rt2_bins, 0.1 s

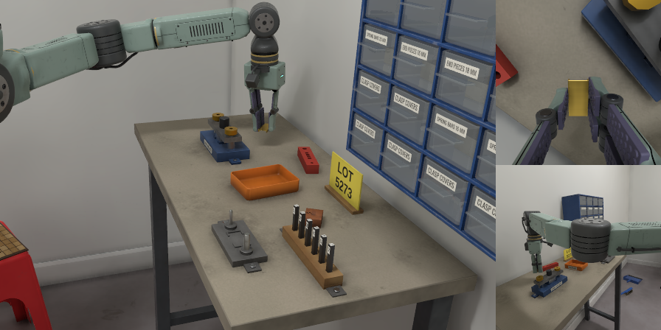R 860 -32 65, 7 0 -100, -45 89 -3, 21. Base. Camera 22 -990 508, 58 71 -40, 78 -62 3

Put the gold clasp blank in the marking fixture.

0 119 118 132 125 118 135 255 128 128 128
